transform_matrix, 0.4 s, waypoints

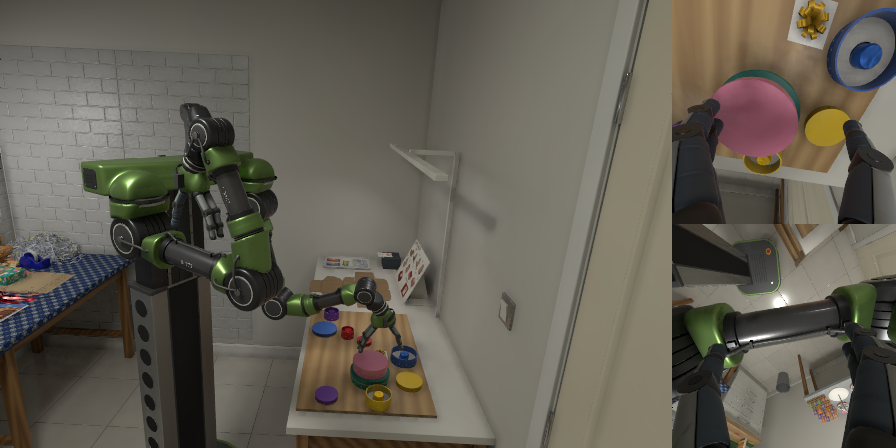R 271 -206 1459, 0 0 -100, 100 0 0, 126, tips 0 -75 146, 12 74 147, -12 74 147. L 537 374 924, 1 -1 -100, 79 62 0, 126, tips 0 76 145, 12 -76 146, -12 -76 146. Base. Camera 1042 -834 1742, -49 83 -27, 85 52 4
right matrix: 0.000 1.000 -0.002 0.271 1.000 0.000 0.000 -0.206 0.000 -0.002 -1.000 1.459; gripper: 0.126; thumb: 0.000 -0.075 0.146; index: 0.012 0.074 0.147; middle: -0.012 0.074 0.147
left matrix: -0.615 0.788 0.005 0.537 0.788 0.615 -0.011 0.374 -0.012 -0.002 -1.000 0.924; gripper: 0.126; thumb: 0.000 0.076 0.145; index: 0.012 -0.076 0.146; middle: -0.012 -0.076 0.146
base: 0.000 0.000 0.000

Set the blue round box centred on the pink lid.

right matrix: 0.000 1.000 -0.002 0.271 1.000 0.000 0.000 -0.205 0.000 -0.002 -1.000 1.459
left matrix: -0.778 0.628 0.006 0.575 0.628 0.778 -0.005 0.485 -0.008 0.000 -1.000 0.907; thumb: 0.000 0.077 0.144; index: 0.012 -0.076 0.145
